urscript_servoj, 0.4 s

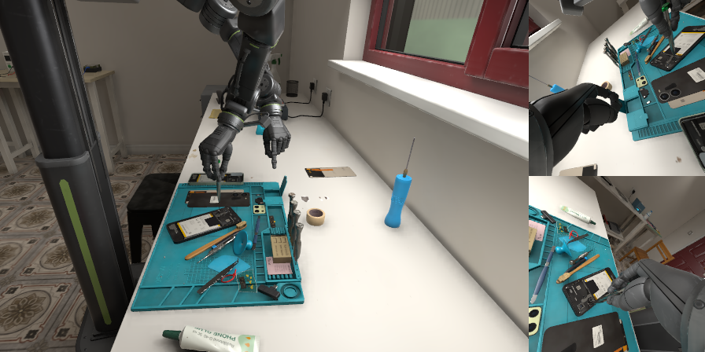R joints 67 27 -134 95 -94 72 35, 259 -225 856, -6 -3 -100, -78 -63 6, 2, tips 13 32 105, 20 46 105, 5 47 106, -8 34 52, -18 34 47. L joints 59 -2 -120 53 114 -18 -45, 421 -120 842, -6 0 -100, -13 99 1, 0, tips 28 -65 79, 24 -89 104, 5 -33 54, -8 -32 49, -18 -31 46. Torso joints 924. Base. Camera 189 -866 1180, 25 86 -45, 96 -26 2
servoj([1.1676, 0.4756, -2.3452, 1.6576, -1.6359, 1.2549, 0.6124]) # right
rq_move(248) # right
set_thumb([0.013, 0.032, 0.105]) # right
set_index([0.020, 0.046, 0.105]) # right
set_middle([0.005, 0.047, 0.106]) # right
set_ring([-0.008, 0.034, 0.052]) # right
set_little([-0.018, 0.034, 0.047]) # right
servoj([1.0214, -0.0419, -2.1013, 0.9258, 1.9844, -0.3159, -0.7784]) # left
rq_move(255) # left
set_thumb([0.028, -0.065, 0.079]) # left
set_index([0.024, -0.089, 0.104]) # left
set_middle([0.005, -0.033, 0.054]) # left
set_ring([-0.008, -0.032, 0.049]) # left
set_little([-0.018, -0.031, 0.046]) # left
set_torso([0.924])
set_base([0.000, 0.000, 0.0000])

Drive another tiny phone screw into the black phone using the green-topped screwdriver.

servoj([1.1616, 0.4714, -2.3452, 1.6543, -1.6380, 1.2520, 0.6172]) # right
rq_move(255) # right
set_thumb([0.012, 0.037, 0.104]) # right
set_index([0.020, 0.044, 0.105]) # right
set_middle([0.005, 0.044, 0.105]) # right
set_index([0.024, -0.092, 0.102]) # left
set_base([0.000, 0.000, -0.0002])
